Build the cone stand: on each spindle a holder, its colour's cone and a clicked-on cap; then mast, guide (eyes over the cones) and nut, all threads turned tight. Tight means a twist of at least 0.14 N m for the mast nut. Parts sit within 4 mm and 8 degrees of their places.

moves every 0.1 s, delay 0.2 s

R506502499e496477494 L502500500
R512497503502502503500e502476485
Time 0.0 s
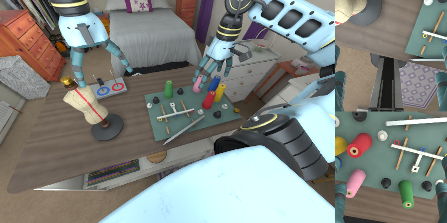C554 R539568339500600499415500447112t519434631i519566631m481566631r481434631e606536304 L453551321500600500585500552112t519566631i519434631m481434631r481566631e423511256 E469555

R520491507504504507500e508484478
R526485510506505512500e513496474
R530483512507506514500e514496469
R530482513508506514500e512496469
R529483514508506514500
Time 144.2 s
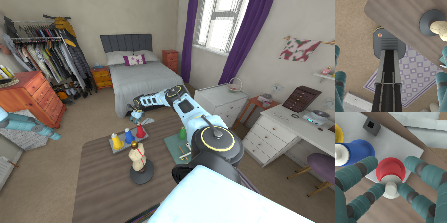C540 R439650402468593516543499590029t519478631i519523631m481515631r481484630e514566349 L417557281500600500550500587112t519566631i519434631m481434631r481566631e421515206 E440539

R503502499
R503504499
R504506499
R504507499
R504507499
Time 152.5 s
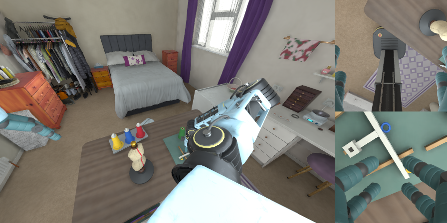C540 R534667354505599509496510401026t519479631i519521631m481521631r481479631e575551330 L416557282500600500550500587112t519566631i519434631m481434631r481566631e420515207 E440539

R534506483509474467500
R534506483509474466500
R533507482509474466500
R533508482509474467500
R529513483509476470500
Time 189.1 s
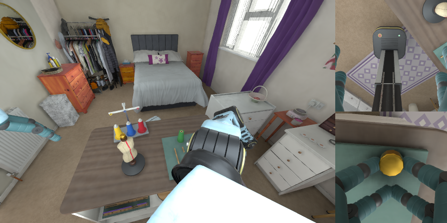C540 R614688348500600501528501404019t519483629i519518630m481505626r481495626e564581334 L416558281500600500550500587112t519566631i519434631m481434631r481566631e419516206 E440539

Ri500462477r500523484
Rt500524489i500462478m500477485r500523485
Rt500523490i500463479r500522486
Rm500478486
R504493501t500522490i500464479r500521486
R503474501i500465480m500479486r500520487
R503454501
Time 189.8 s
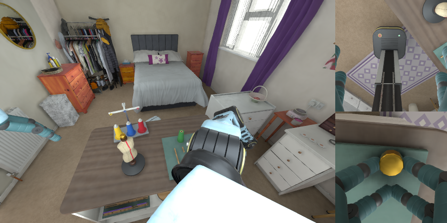C540 R614688348500600501528501404020t519482630i519518630m481506626r481496626e564581334 L416558281500600500550500587112t519566631i519434631m481434631r481566631e419516206 E440539

R502440500t500521491i500466481m500480487r500519488
R501445499499500501500
R501465499
R502486500
hold
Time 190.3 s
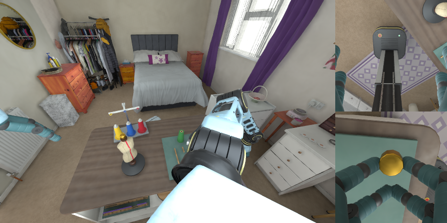C540 R614671348501600501528501404020t519482630i519518630m481506627r481495626e564562339 L416558281500600500550500587112t519566631i519434631m481434631r481566631e419516206 E440539

hold
Rm500480488
hold
hold
R504502499
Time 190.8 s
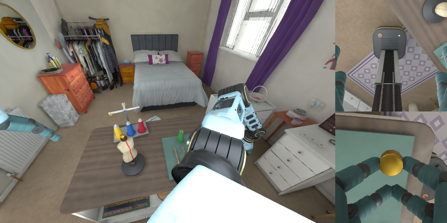C540 R614667348500600500528500404020t519482630i519518630m481506627r481495626e564559340 L416558281500600500550500587112t519566631i519434631m481434631r481566631e419516206 E440539

R505502499
hold
hold
hold
hold
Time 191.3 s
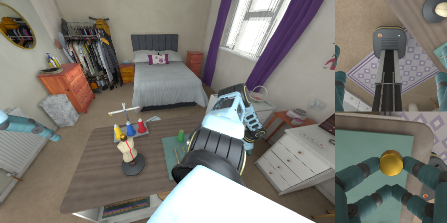C540 R614666348500600500528500404020t519482630i519518630m481506627r481495626e564559340 L416558281500600500550500587112t519566631i519434631m481434631r481566631e419516207 E440539

R497504519511498500500
R491505538522496500500
R487503554531496497500
R488499559533496494500
R489494560532498490500
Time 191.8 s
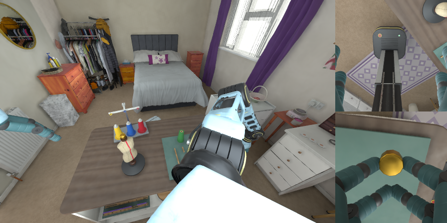C540 R611667356499599514531514406020t519482630i519518630m481506627r481495626e564558340 L416558281500600500550500587112t519566631i519434631m481434631r481566631e419516207 E440539

R490491559530499488500
R491486559528501486500
R491482558527503485500
R491478557525506484500
R491475555524508484500
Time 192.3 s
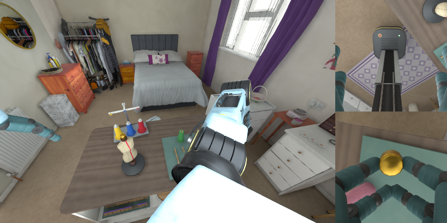C540 R606663381512583555538547420020t519482630i519518630m481506627r481495626e564554340 L416558281500600500550500587112t519566631i519434631m481434631r481566631e419516206 E440539

R491470553522511483500
R491466552520513484500
R491462548517517485500
R491458544514521486500
R492452538511526489500t500520492m500481488r500518489
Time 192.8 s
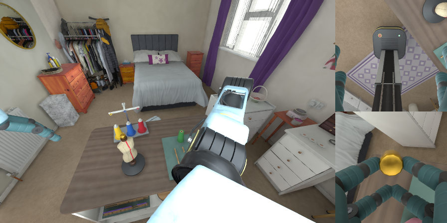C540 R602650404538556574541562433020t519482630i519518630m481506627r481495626e563551340 L416558281500600500550500587112t519566631i519434631m481434631r481566631e419516206 E440539

R493449531507531492500
R493446521501537500500
R491447510494540509500
R487453499488539520500
R483461491484534528500
